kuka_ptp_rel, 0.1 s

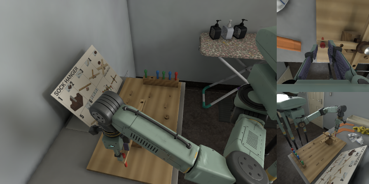R joints -64 109 73 85 -109 -108 162, 722 158 172, 0 -1 -100, -17 -99 1, 30. Torso joints 591. Base. Camera 600 451 757, 9 -71 -70, -100 -4 -9

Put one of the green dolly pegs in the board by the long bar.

PTP_REL {A1 2.52, A2 1.47, A3 0.16, A4 -2.46, A5 -0.79, A6 -0.76, A7 -0.54}
GRIP(36.1)
